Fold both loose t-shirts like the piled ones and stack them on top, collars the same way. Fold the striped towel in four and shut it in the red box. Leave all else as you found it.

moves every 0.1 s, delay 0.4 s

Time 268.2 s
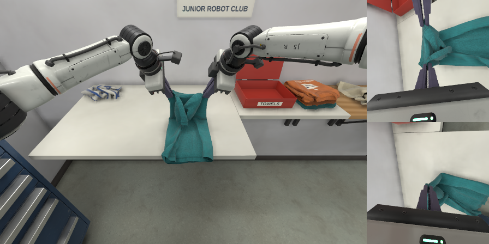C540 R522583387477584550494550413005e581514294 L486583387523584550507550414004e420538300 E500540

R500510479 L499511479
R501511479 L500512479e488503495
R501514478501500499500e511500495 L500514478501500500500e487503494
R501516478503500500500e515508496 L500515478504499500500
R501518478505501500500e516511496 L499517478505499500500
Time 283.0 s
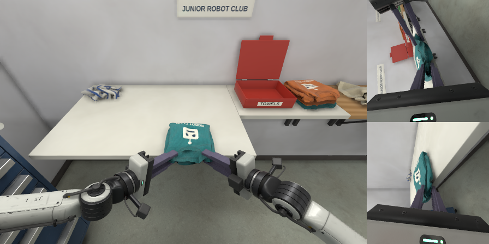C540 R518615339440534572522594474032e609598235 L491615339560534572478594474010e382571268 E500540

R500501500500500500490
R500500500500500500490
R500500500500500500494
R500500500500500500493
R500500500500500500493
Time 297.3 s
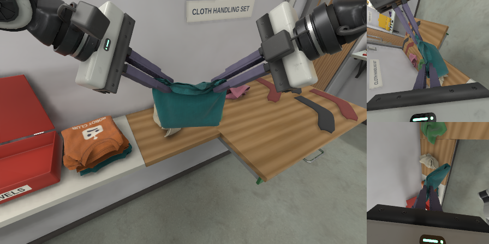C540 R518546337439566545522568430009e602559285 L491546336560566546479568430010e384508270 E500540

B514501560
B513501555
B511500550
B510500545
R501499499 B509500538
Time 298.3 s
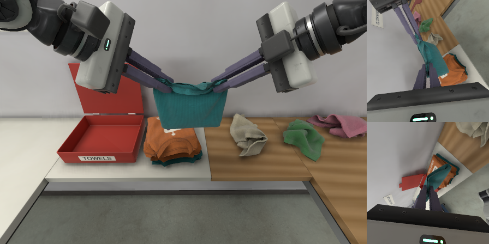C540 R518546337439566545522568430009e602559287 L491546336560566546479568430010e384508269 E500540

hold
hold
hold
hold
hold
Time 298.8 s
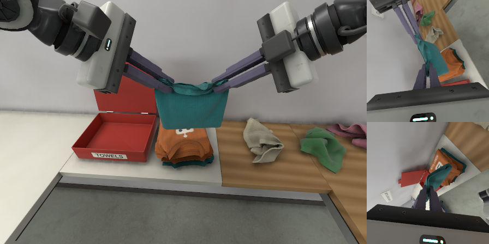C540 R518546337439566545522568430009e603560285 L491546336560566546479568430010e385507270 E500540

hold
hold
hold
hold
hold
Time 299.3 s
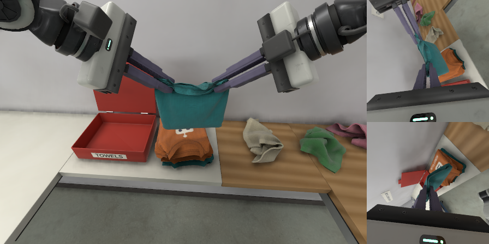C540 R518546337439566545522568430009e603560285 L491546336560566546478568430010e385507270 E500540

hold
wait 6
R498504512500499500500 L498504511500499500500
R496507524500498500500 L496507523500498500500
R495509529 L495509528
R495508528501499500500 L494508527500498499500
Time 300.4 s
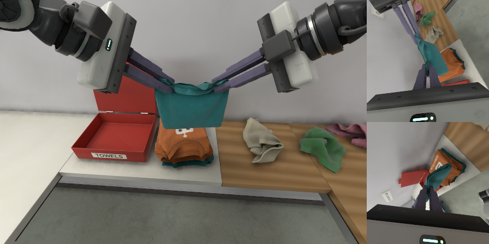C540 R518546337439566545522568430009e603560285 L491546336560566546479568430010e385507270 E500540

R495508527501498500500 L494507526
R495508528 L495508526500498500500e507503509
R495508528500499499500 L495508527500498500500e508502509
R496508527500498499500 L495508526501498500500
R497509522501499500500 L496510521
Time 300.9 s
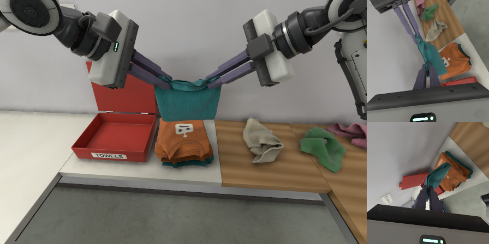C540 R516550350438565543524568431009e599560288 L489550349559566547481568429010e387511275 E500540

R498511516 L498510516500499500500
R500511513 L499510513
R500511513 L499511513
R499511513 L499511514
R499511513 L499511513
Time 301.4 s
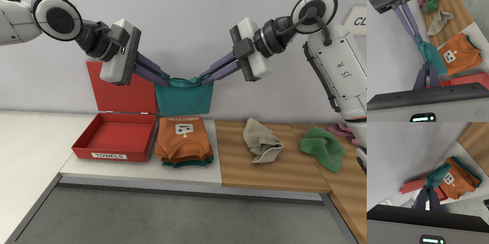C540 R514555364437566541526568432009e592559291 L487555362558566548482568429010e390514280 E500540

R499511513 L499510513
R500511512 L499511512
R500510505501500500500 L499510505501499500500e501501501
R500508497502500500500 L500509496502499500500e497498497
R501508492502500500500 L500507492503500500500e494499495
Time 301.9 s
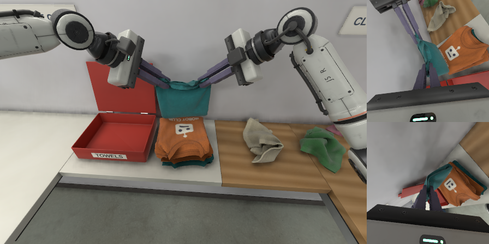C540 R513562372437565542526568432009e589561292 L486562370558566548482568429010e394519285 E500540

R501508491502500500500 L500508492502500500500
R501508491503500500500 L500508491502500500500
R501507490503499500500 L501507489503500500500
R501507489502499500500 L501507489503500500500
R500508488502500500500e505513491 L501507489502500500500
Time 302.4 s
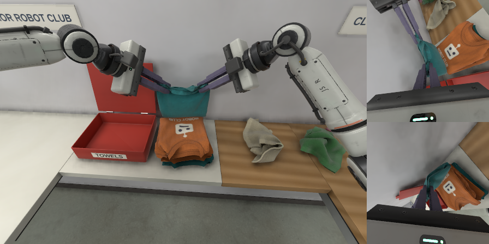C540 R514567371437564544526570434009e592566290 L486567369557564551482571431010e392519284 E500540

R500508488503500500500e506513490 L500508489502500500500
R501507489503500500500 L500507489503500500500
R501504494 L501504493
hold
R500500500
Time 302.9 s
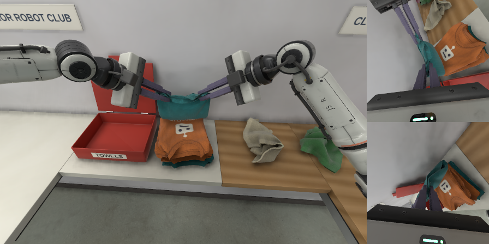C540 R514571364437561547526574438009e596572284 L486571363557562554482574435010e389519281 E500540

hold
hold
hold
hold
hold
hold
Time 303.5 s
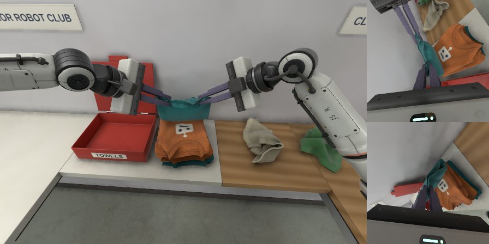C540 R514572363437561548525575439009e597573283 L487572361557561555482575436010e388519280 E500540

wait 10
R500505495503500500500 L500505495502499500500
R501509489504500500500 L500510490504499500500
R501511487504499500500 L500511487504500500500
R501511487504499500500 L500512487503500500500
R500512488504500500500 L501512487504500500500
R501511487504500500500 L501511487504500500500
R501511487504499500500 L501510488504500500500
R501511488504500500500 L501511488504500500500
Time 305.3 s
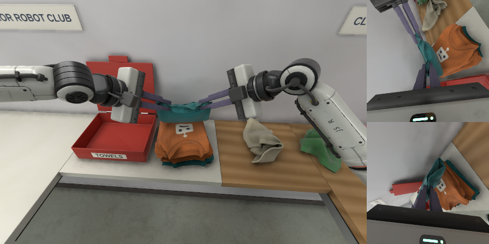C540 R514576358436558551526578443009e601578277 L487576357557558558482578440010e385522279 E500540

R500511488504500500500 L501511488504500500500
R500511488504500500500 L500511489505500500500
R501511489504499501500 L501511489505500500500
R501511489505499501500 L501511489505500500500
R501511489505500500500 L501511489505500500500
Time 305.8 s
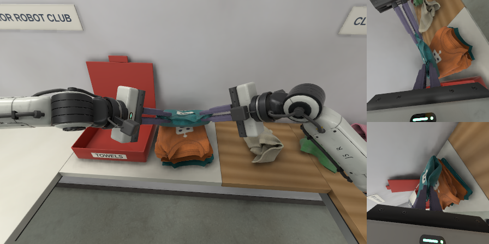C540 R515582352436554555525582449009e605582270 L487582351557554562481582446010e382529277 E500540

R500511489504500500500 L500511489504500500500
R500510491504500500500 L500510490504500500500
R501509492504500500500 L500509492503500500500
R501509493503500500500 L501509493503500500500
R501509493503500500500 L501509493503500501500
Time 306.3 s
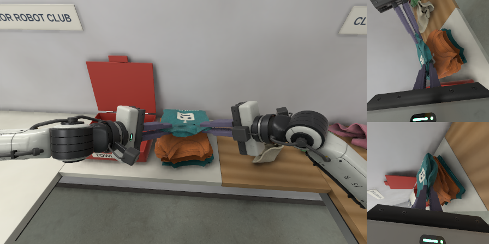C540 R515588345436548559525587456009e610587259 L488589344557548567481587454010e379541275 E500540

R500509493503500500500 L501508492503500500500e501508499
R500508493503500500500 L500507493503500500500
R500504495 L500505495
R500501498 L500502498
hold
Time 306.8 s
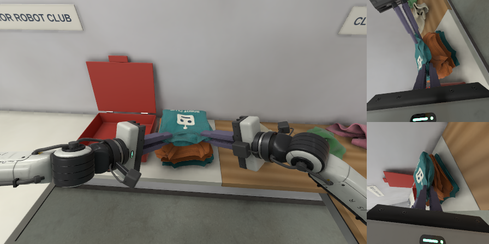C540 R515594341436544563525589462009e612590251 L488594339556544570480589459010e379547274 E500540

hold
hold
hold
hold
hold
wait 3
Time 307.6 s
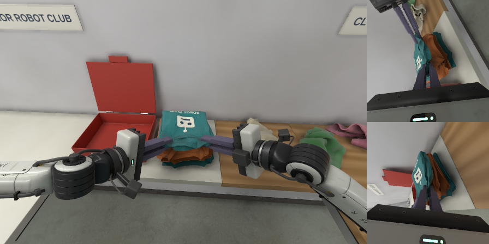C540 R515595339436543563525590464009e612590249 L488596338556543571480590461010e379549274 E500540

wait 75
R500500500500500500521 L500500499500500500520
R500500499
R500499499 L500499499
R500499499 L500499499
R500499499499500500500 L500499499499500500500
R500500499 L500499499
R500500499 L500499499
R501500498 L499500499
R505498498499500500500 L495499498499500500500
R509497498498500500500 L491498496
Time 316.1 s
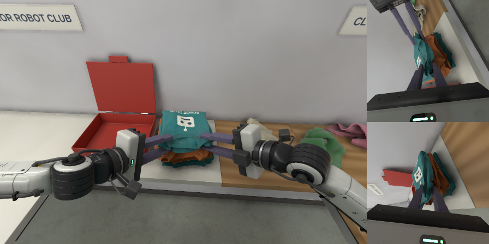C540 R515595339436544563525590463030e612590249 L488595337556544570480590460030e379548274 E500540

R511497498 L489497496498500499500
R511498497499500500500 L489497496
R512498497498500500500 L489498496499500500500
R512498498498500500500 L489498497498500500500
R513496498498500500500 L488496497497500500500
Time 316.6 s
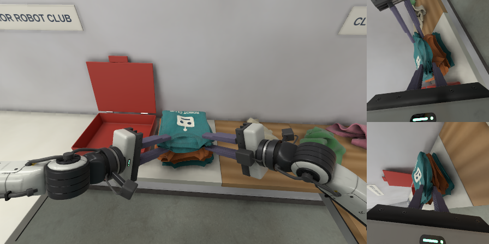C540 R518594338436545562524589461030e615587248 L485595336556545570480589459030e376546270 E500540

R515495498497500500500 L486495495497500500500
R515495497497500500500 L485494495497500500500
R515495497497500500500 L486494496497500500500
R515495497497500500500 L486495496497500500500
R514495498497500499500 L486495495497500500500
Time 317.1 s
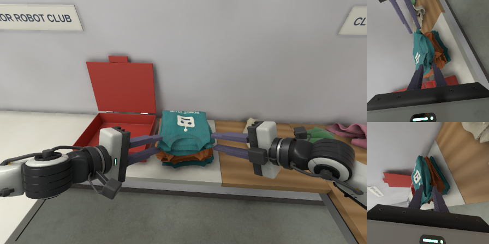C540 R524593336436547561524588459030e620583246 L479593334557547568481588456030e372544265 E500540

R508497499 L492497497
R503499500
hold
L500500500
hold
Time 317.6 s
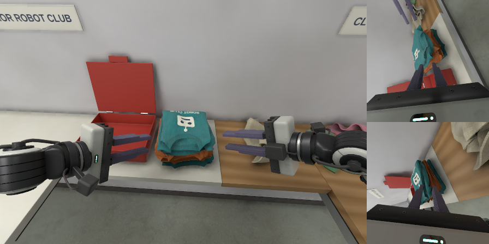C540 R532590335436550558525585453030e626575243 L471590331557550565481585451030e367539256 E500540

hold
R504485498495500500500 L495485498496500500500
R509470497491500500500 L490470496491500500500
R512464497489500499500 L489464495489500499500
R511466496489500499500 L490466495488499499500
R508474495491502498500 L492475495488495498500
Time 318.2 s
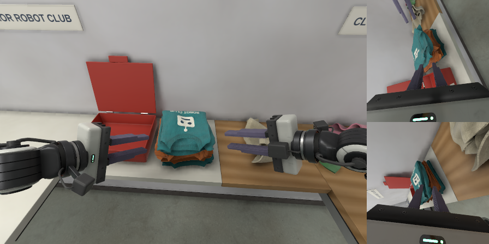C540 R533589335436552557525584452030e626574243 L470589331556551564481584449030e367539255 E500540

R505486494495505497500 L494486494488490498500e501488500
R503492494496506496500 L494492495489487498500e505486504
R504493494496506496500 L494493496489486498500
R504492494496506496500 L494493496489486498500
R504492494496507496500 L494492496489486498500
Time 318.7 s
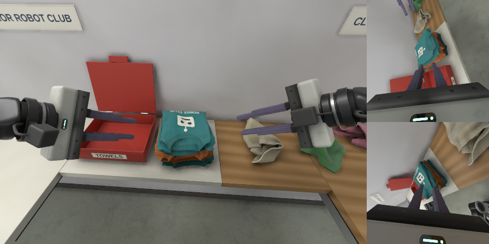C540 R539572332439563549525573437030e627566252 L465572328555562556486572433030e365529249 E500540

R504492495496507495500 L494492496489486499500
R504492495496506495500 L494493496489486499500
R504493494496506496500 L494493496489486498500
R504492494496506496500 L494492495489486498500
R504492494496506496500 L494492496489486498500
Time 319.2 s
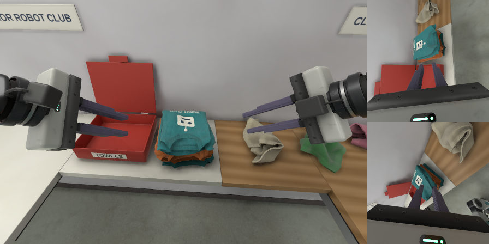C540 R541568329451571551522566429030e626562257 L462568326542573554509556418030e368522252 E500540

R504492494496507496500 L494493496489487498500
R504493494496507495500 L494492496489487498500
R504492494496506495500 L494492496489486499500
R504492494496506496500 L494493496489486499500e509485505
R504493494496506496500e494485511 L494492496489487498500
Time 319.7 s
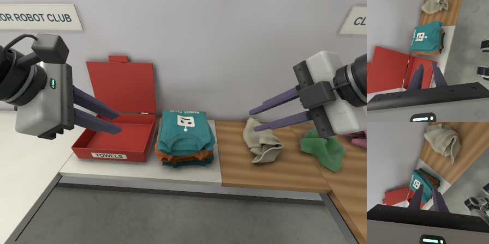C540 R543563325464579550518558421030e622556267 L458563323530583547536535414030e372515256 E500540

R504493494496506496500e494483510 L493492496489486498500
R503492494496506496500e494483510 L493493496489486498500
R504492494496506496500e494483509 L494493496489486498500
R504492495497506496500e494484508 L494493496489487499500
R502495496498504497500e496487505 L497495497493492500500
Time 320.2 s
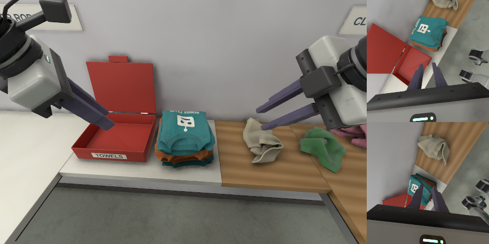C540 R546559322477585547512551415030e618549274 L454559321522591535559516421030e376508258 E500540

Re498494502
hold
hold
hold
B495500507
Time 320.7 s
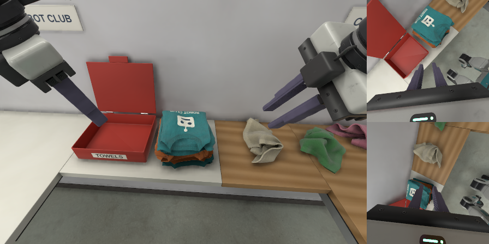C540 R547556319486588545508546411030e615542277 L452556319518595524573504432030e379505260 E500540

B486500521
L498499498 B476499536
R499499499 B467498549
B460498560
L500500499 B456498567
R499499499 L499500499 B455497569
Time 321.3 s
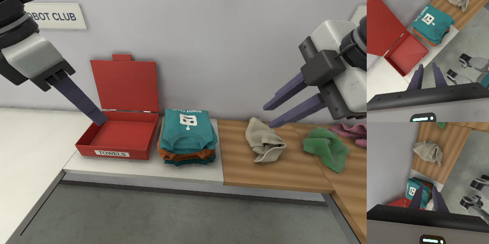C540 R547556319486589544508546411030e615541277 L452556319518595524573504431030e379504260 E500540

B456497568
B459497563
B464498554
B472499542
B482500528
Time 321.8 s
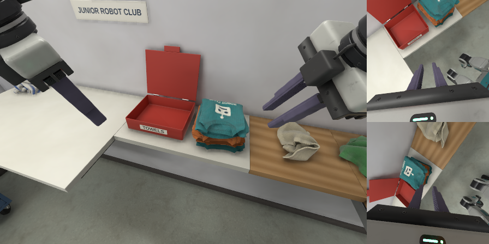C540 R547556320486588544508546411030e615541278 L452556319519595525573504431030e379505260 E500540

L501501502 B492500513
R502501501 L502501502 B499500506
B502500510
B502500520
R498500500 B502500529
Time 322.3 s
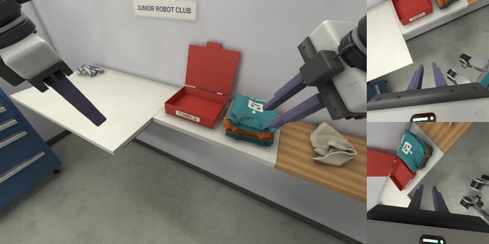C540 R547556320486588545508546412030e615541278 L452556319519595525573504431030e379505260 E500540

B502500538
L499500500 B503500546
B504500554
B504500560
B504500566
